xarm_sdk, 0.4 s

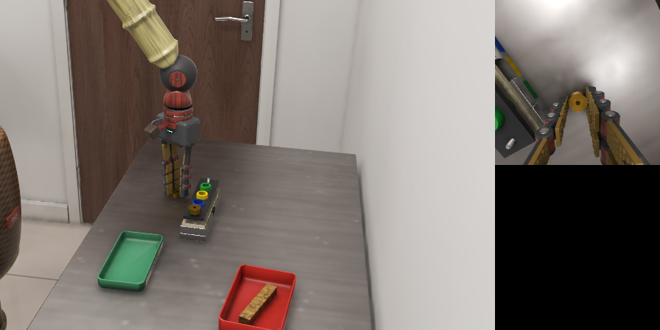R 579 75 29, 0 -1 -100, -85 53 -1, 25. Camera 821 -1220 747, -6 89 -45, 99 9 5
arm.set_servo_cartesian([579.1, 75.2, 28.8, -179.7, -0.1, -122.3])
arm.set_gripper_position(161)

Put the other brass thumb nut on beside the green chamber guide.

arm.set_servo_cartesian([579.2, 74.2, 33.9, -179.7, -0.2, -122.3])
arm.set_gripper_position(126)
